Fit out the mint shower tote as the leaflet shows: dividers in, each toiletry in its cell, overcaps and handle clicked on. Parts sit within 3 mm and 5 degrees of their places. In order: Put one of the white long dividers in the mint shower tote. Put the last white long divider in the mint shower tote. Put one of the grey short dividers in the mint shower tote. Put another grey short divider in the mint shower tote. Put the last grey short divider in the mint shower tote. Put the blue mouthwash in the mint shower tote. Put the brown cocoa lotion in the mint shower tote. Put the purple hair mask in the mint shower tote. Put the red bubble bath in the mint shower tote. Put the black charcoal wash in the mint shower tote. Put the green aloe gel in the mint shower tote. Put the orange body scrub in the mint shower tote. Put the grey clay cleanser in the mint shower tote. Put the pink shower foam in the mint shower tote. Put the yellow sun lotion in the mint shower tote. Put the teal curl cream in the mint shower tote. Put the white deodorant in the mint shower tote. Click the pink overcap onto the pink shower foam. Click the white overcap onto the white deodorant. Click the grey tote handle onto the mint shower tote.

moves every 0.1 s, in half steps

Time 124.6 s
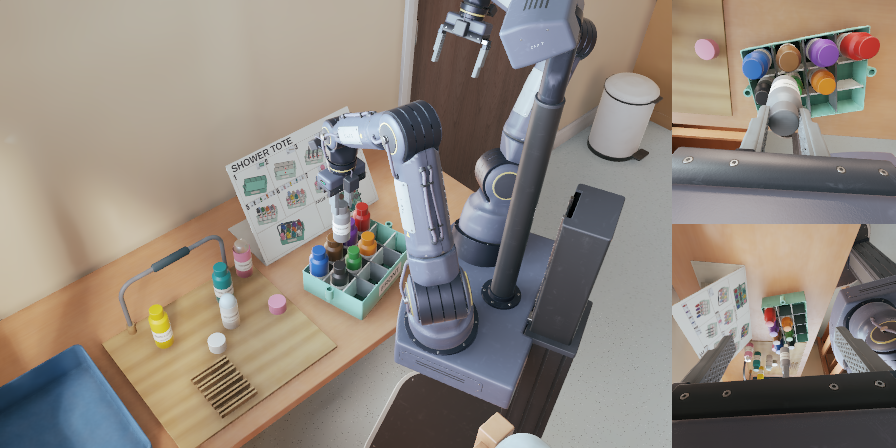C544 R580737635476592470578500437110e629685582 L510786557500600500576500565030e540684498

L590502585
L585502581
L582502578
L563502559
L542500539
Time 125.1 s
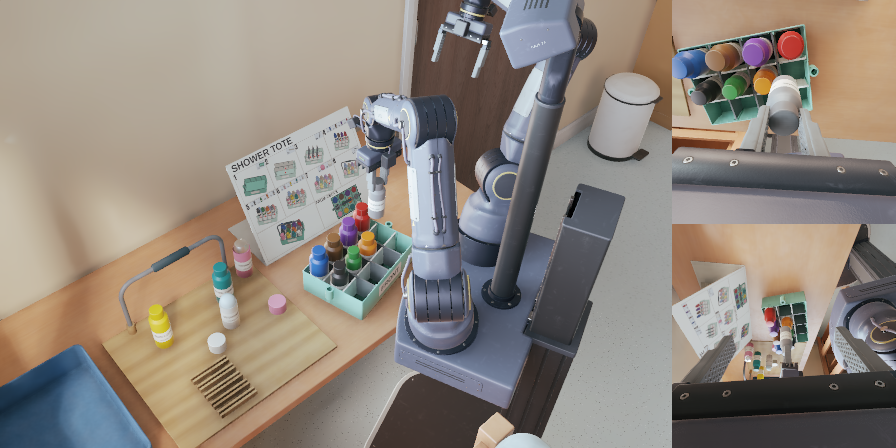C544 R580737635476592470578500437110e629685582 L532787579500600500576500565030e549690512

L522500518
hold
hold
hold
L501524498
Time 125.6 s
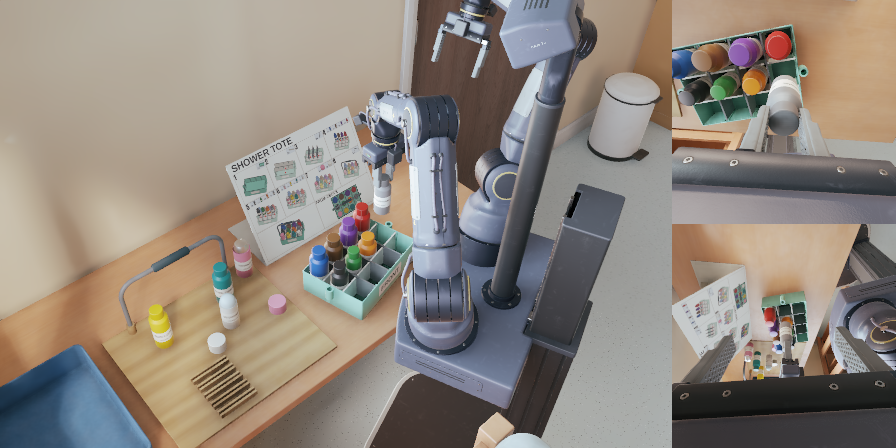C544 R580737635476592470578500437110e629685582 L534787581500600500576500565030e550691514

L501554498
L501578498e503528537
L501592498e500534544
L501598496e497540547
L499598496
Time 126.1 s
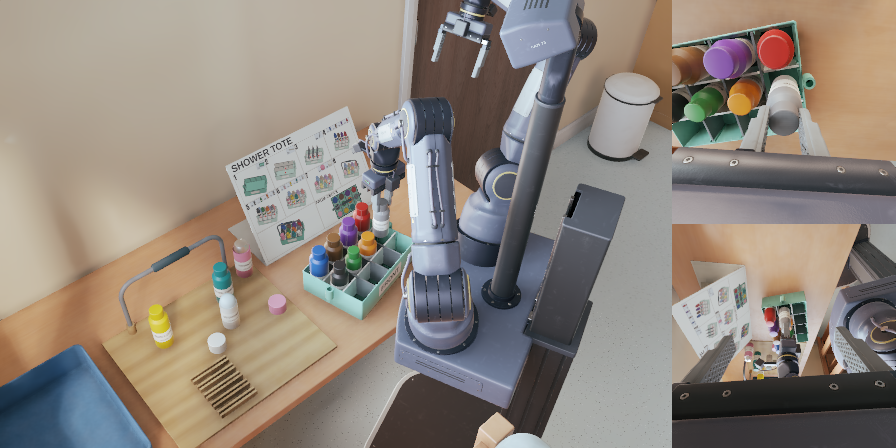C544 R580737635476592470578500437110e629685582 L534811582500600500576500565030e550699524

L501582496
L501562498
L501546498
L501532498500500500511
L501516496
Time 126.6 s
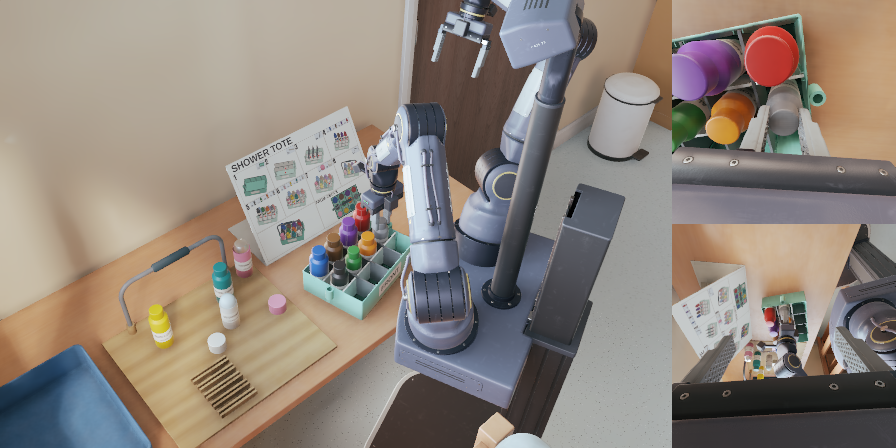C544 R580737635476592470578500437110e629685582 L534826581500600500576500565030e548707532

hold
hold
L501498498
hold
hold
hold
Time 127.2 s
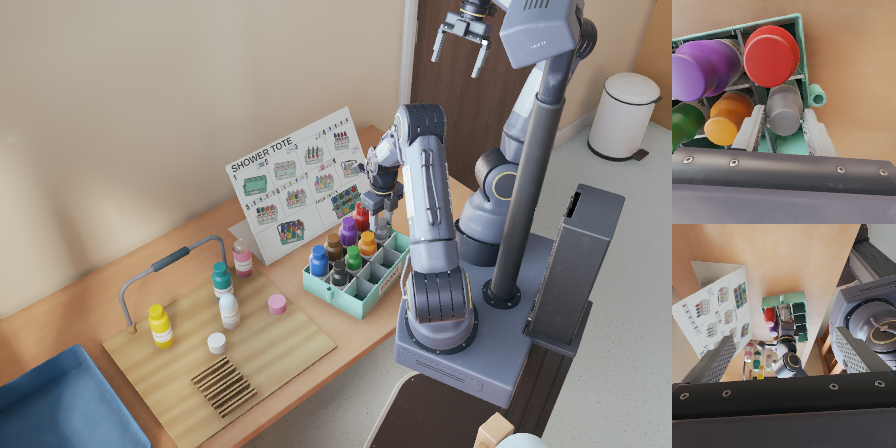C544 R580737635476592470578500437110e629685582 L534826582500600500576500565041e548708532

L501470496
L493440496502498501500
L465424491502488501500
L432428484501478503525
L402450478503468503500
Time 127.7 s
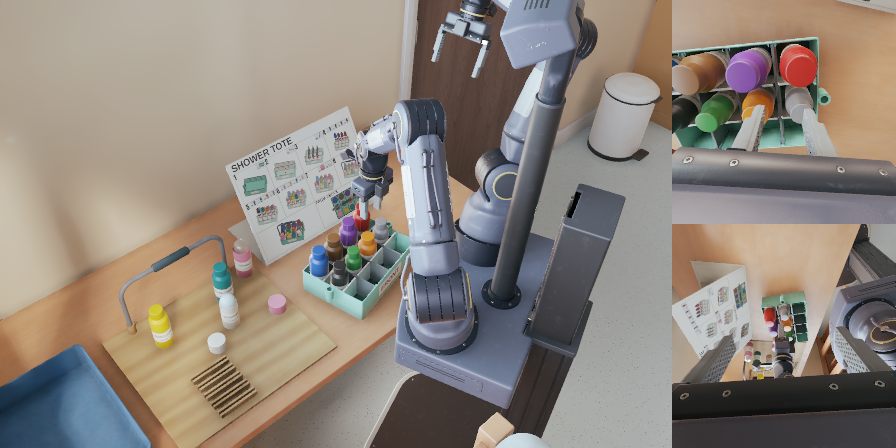C544 R580737635476592470578500437110e629685582 L524811579499600501568500574041e546700525

L382474474505462504500
L377488472503460505500
L373490470503458505500
L377492472503460505500
L371494470502458507500
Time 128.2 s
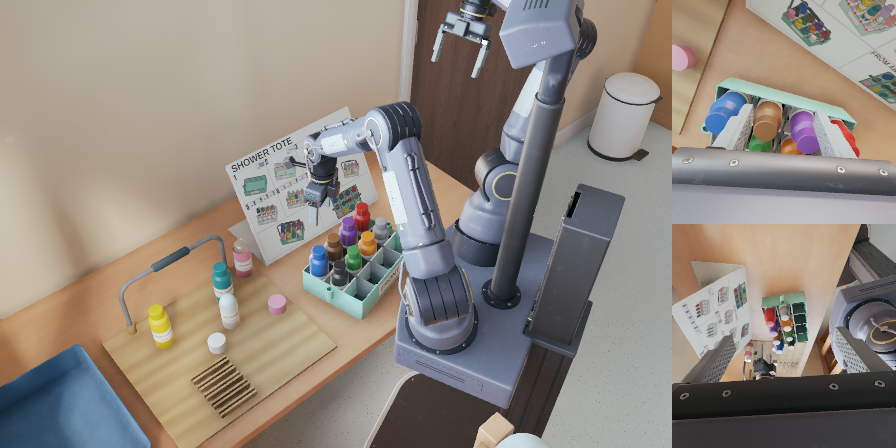C544 R580737635476592470578500437110e629685582 L490808572494600503535500594066e533700521

L375496469502460507500
L377498470502460507500e457530509
L373498470502458507500
L375504471500460506500
L379510470500462506500
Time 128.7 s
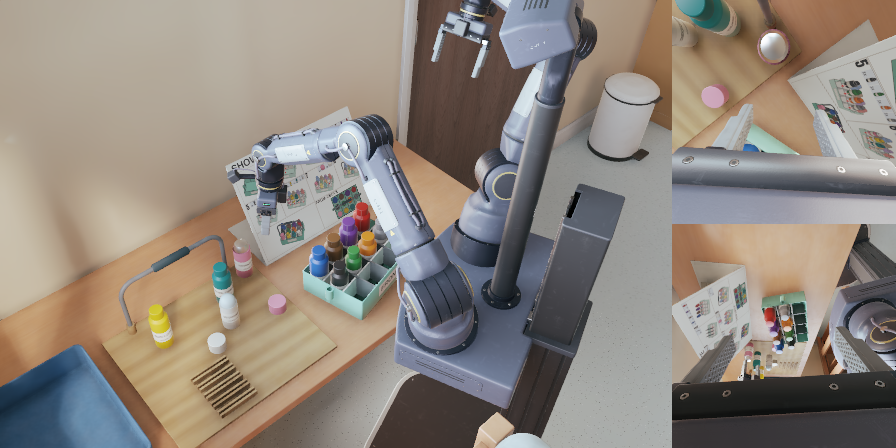C544 R580737635476592470578500437110e629685582 L456808564488599499498500600066e520710523

L393518473500464506500
L427526480501474504500
L458530488501486504500
L481520494
hold
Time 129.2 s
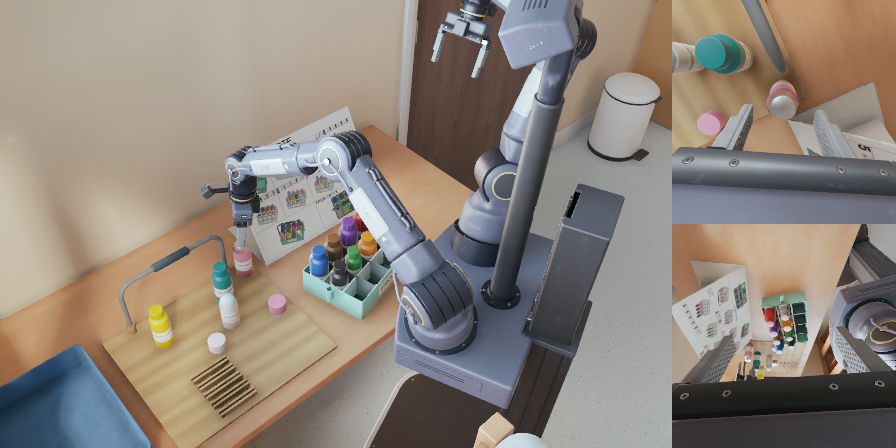C544 R580737635476592470578500437110e629685582 L442814561485599497481500598066e510721525

hold
hold
hold
hold
L501518496
L499538496
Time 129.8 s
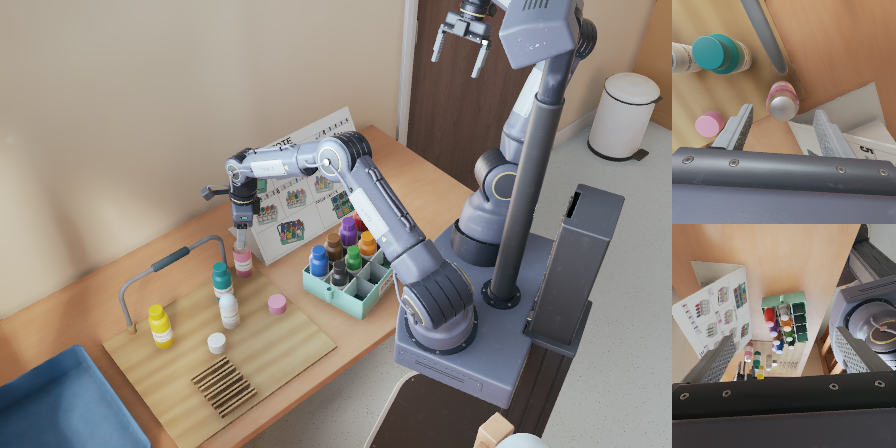C544 R580737635476592470578500437110e629685582 L442817561485599497482500598066e509721525

L499554496
L501556498
L501550496
L501534498500500500468
L501518496
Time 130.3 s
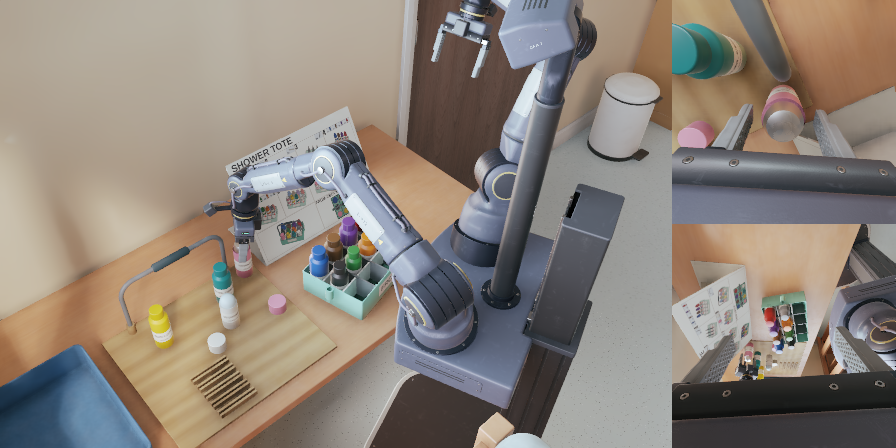C544 R580737635476592470578500437110e629685582 L442829561485599497482500598066e507729527

hold
hold
L501498498
hold
hold
hold
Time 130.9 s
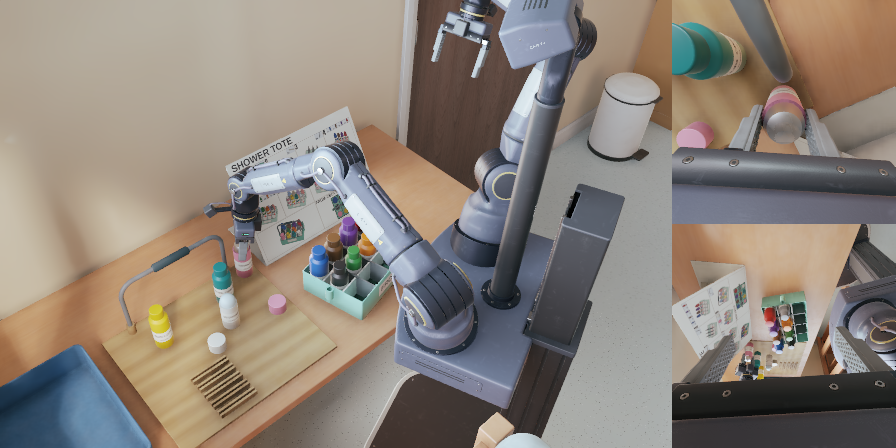C544 R580737635476592470578500437110e629685582 L442830560485599497482500598045e506729527

L501468498
L503434497
L511402493
L523386489
L544384481e552418475
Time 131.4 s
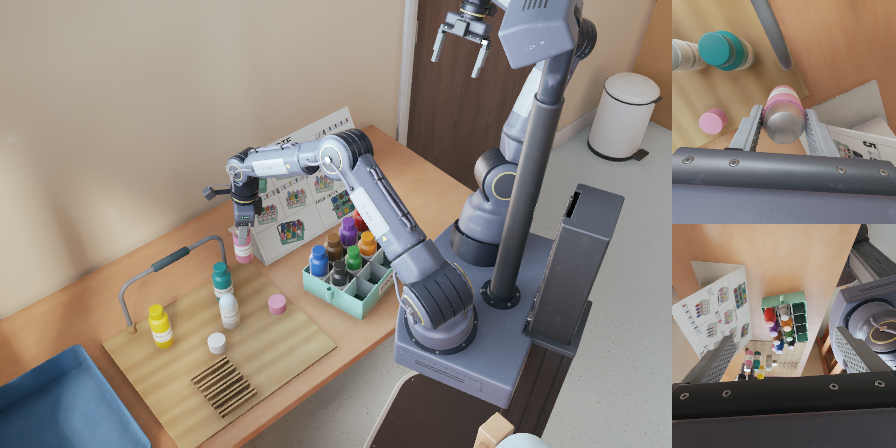C544 R580737635476592470578500437110e629685582 L444811560485599497482500598045e511717523

L566394473e566414471
L590420465e577414465
L607444458e583420460
L614462454e585430454
L618470451e584440450
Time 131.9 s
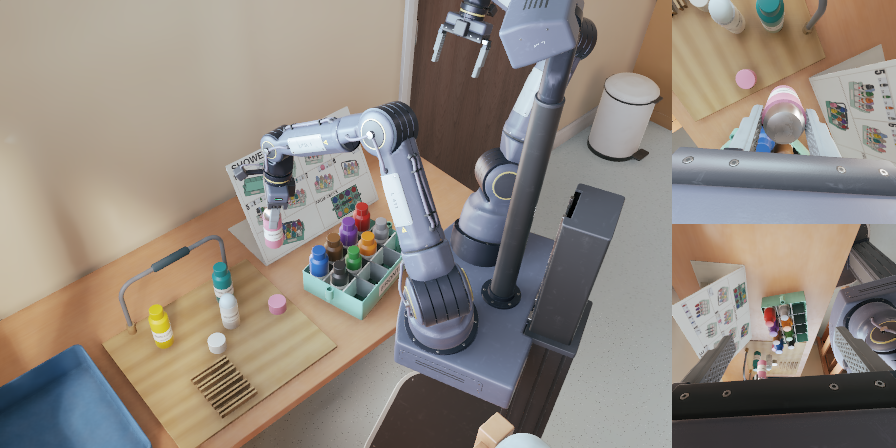C544 R580737635476592470578500437110e629685582 L468791551485599498482500598045e533694513

L624476451
L624478451
L620482451
L624486451
L620494451
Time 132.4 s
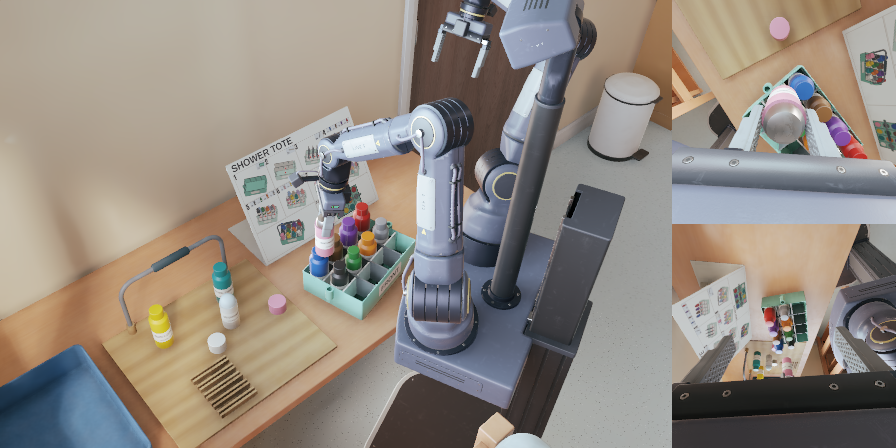C544 R580737635476592470578500437110e629685582 L501786539485599498482500598045e554682496

L609502456
L578516467
L545526479
L520520490
hold
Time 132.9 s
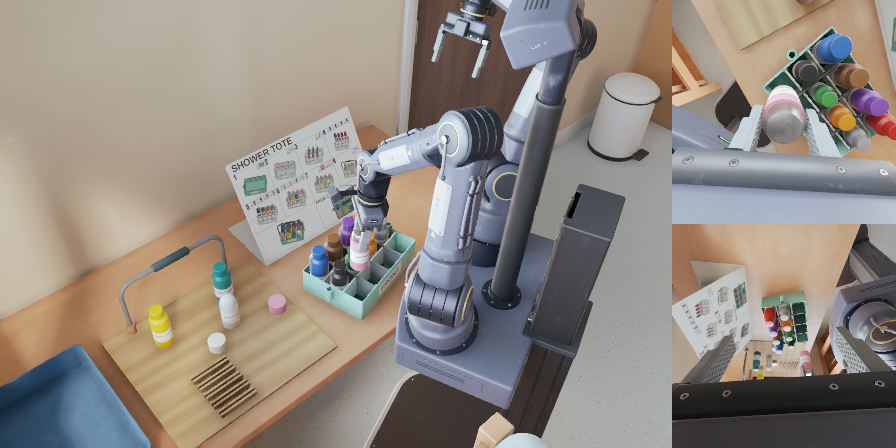C544 R580737635476592470578500437110e629685582 L519790532485599497482500598045e563680488

hold
hold
L501526498
L502558501
L503582499
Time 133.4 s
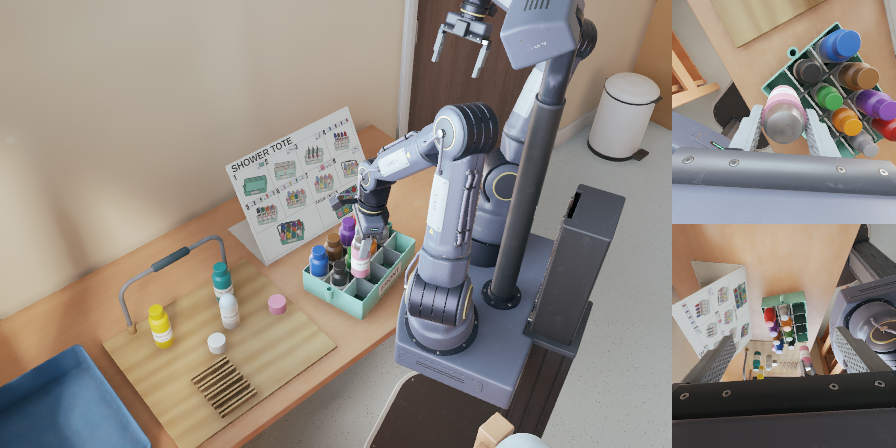C544 R580737635476592470578500437110e629685582 L519799532485599497482500598045e562681493

L501592498
L499598497
L501596496
L501584496
L501566498
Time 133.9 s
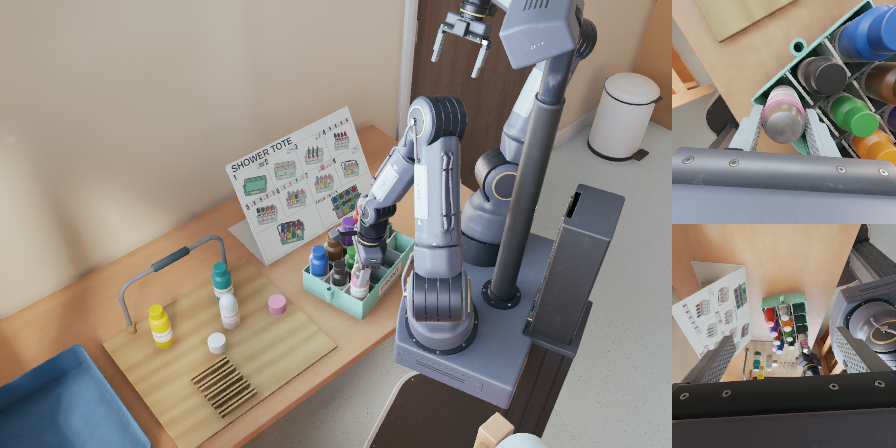C544 R580737635476592470578500437110e629685582 L519824532485599497482501598045e553692516

L501550498
L501532498500500500511
L501516496
hold
hold
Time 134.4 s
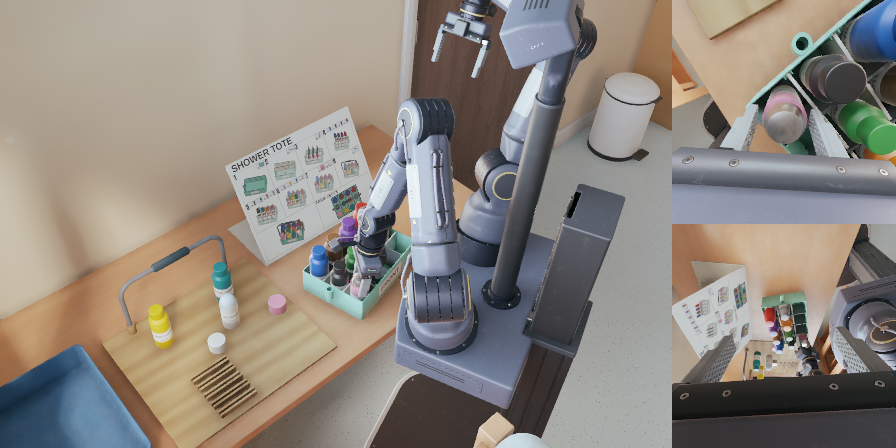C544 R580737635476592470578500437110e629685582 L519830532485599497482501598056e549698523

L501498498
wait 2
L501468498
L497436497
L477414492
L450412485499502502497
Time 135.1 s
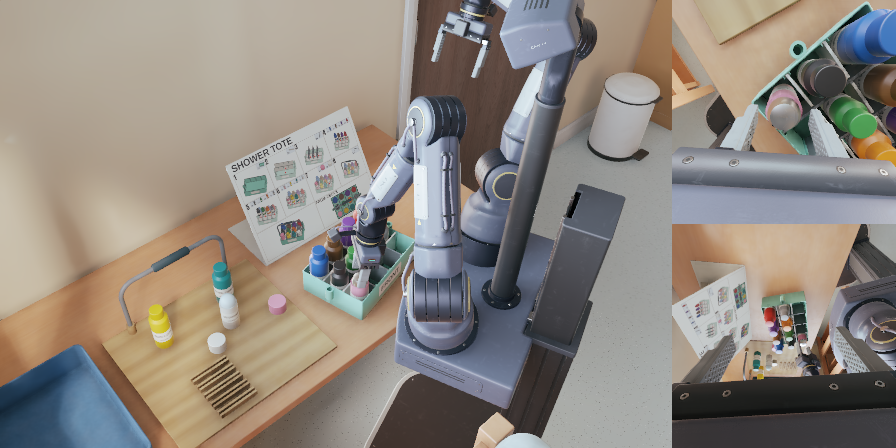C544 R580737635476592470578500437110e629685582 L517819531485599497482500598056e553690513

L413436477499506502500
L386472470499508504500
L372488468500508506500
L367490468500508506500
L372492468500508506500
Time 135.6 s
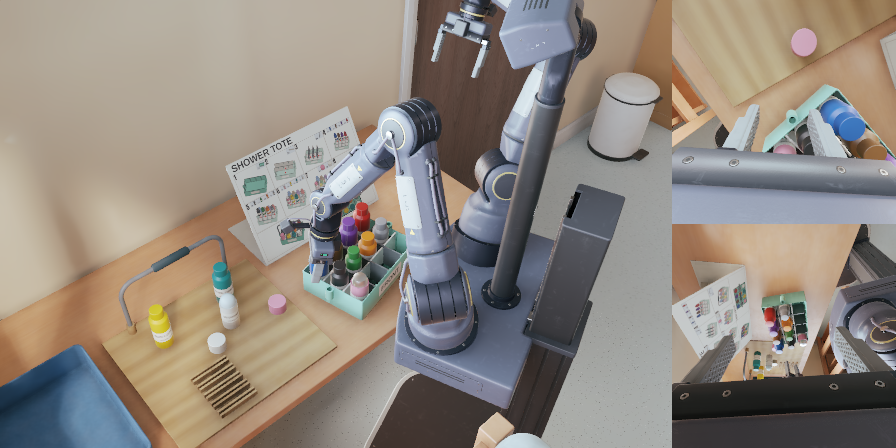C544 R580737635476592470578500437110e629685582 L488809524482598498489500599053e537687503

L373494468500506506500
L370496467500508506500
L370496467500508506500
L372496468501508504500
L373498468501508504500
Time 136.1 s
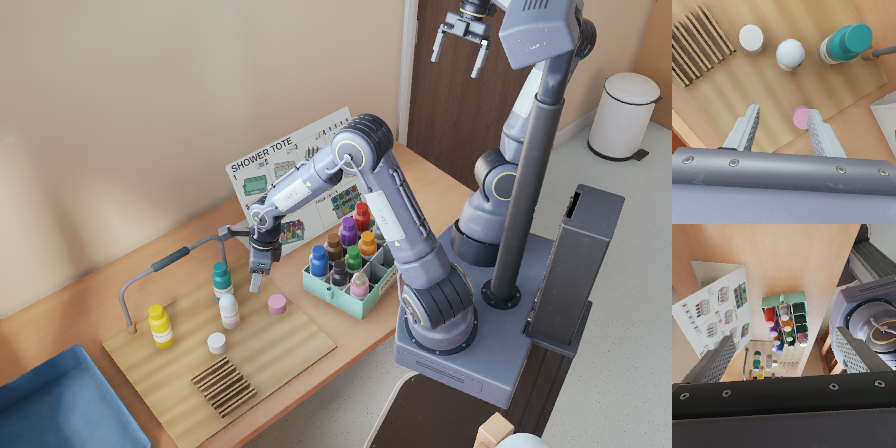C544 R580737635476592470578500437110e629685582 L453808516478598499496500600053e516694498

L372498468500508506500
L375498469500508506500
L372500468502508507500
L373500468502508507500
L379500470501508504500
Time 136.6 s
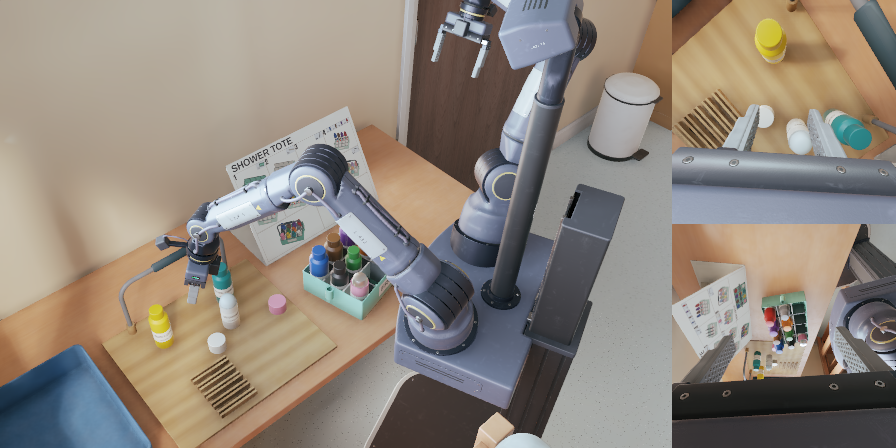C544 R580737635476592470578500437110e629685582 L418808508473596501503500600053e496707491

L387500473501506504500
L414500480503504505500
L439500486501504504500
L471498492
hold
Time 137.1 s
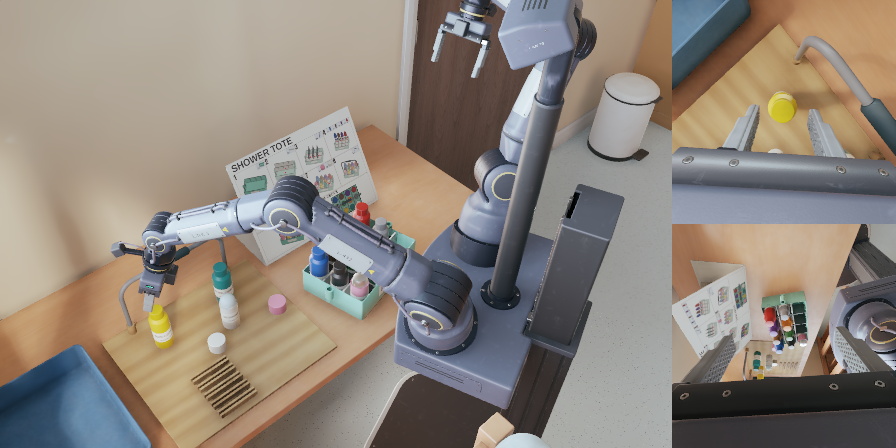C544 R580737635476592470578500437110e629685582 L397809503471596502508500600053e485721487

hold
hold
hold
hold
L503530499
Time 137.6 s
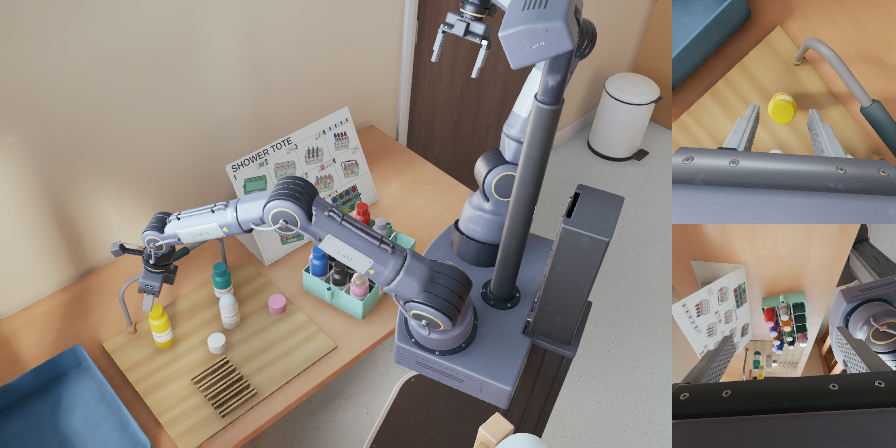C544 R580737635476592470578500437110e629685582 L397809503470595502507500600053e485721487

L503558497
L503566497
L501552498502500501468
L503532499
hold
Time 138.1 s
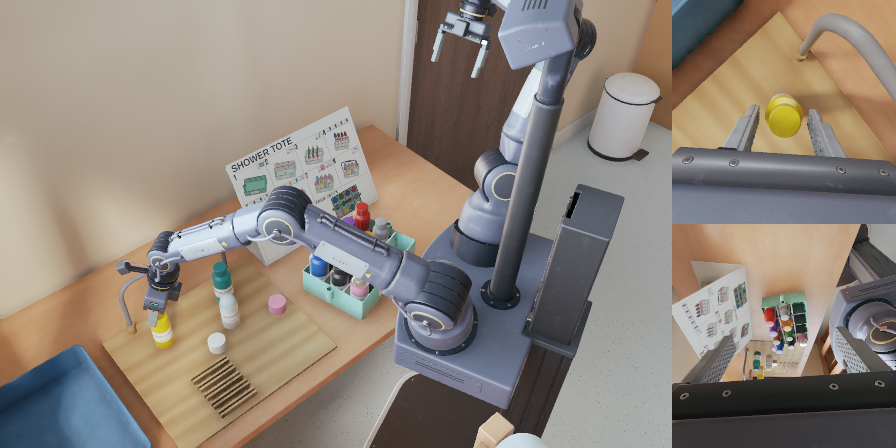C544 R580737635476592470578500437110e629685582 L398823502471596503507500600053e482727488

hold
hold
hold
hold
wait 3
L501470498
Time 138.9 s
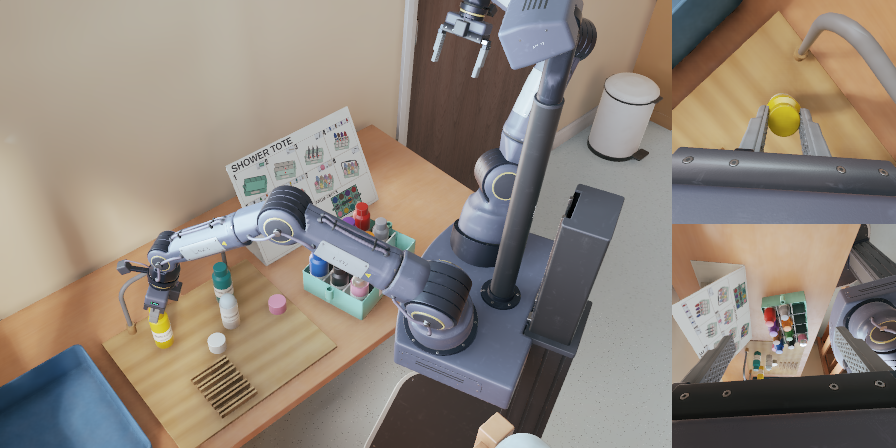C544 R580737635476592470578500437110e629685582 L398822503471596503507500600032e482727488

L504440499
L516408508500498500500
L537396515500496500500
L560402528500492500500e560420522
L582420538500488500500
